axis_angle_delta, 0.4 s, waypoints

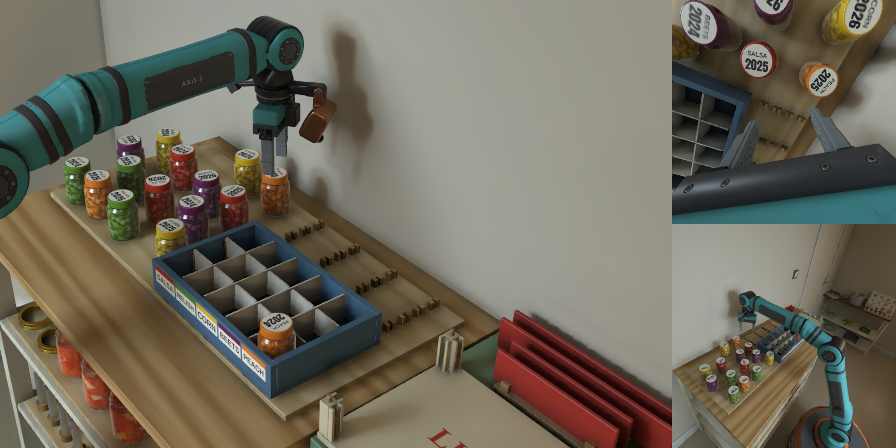R 824 302 166, 0 -1 -100, 58 82 0, 68. Camera 371 -1114 946, 32 79 -53, 93 -36 3

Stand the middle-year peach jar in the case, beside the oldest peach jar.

position: 2.3 7.1 -3.4; rotation: 0.22 0.51 -0.83 1.0
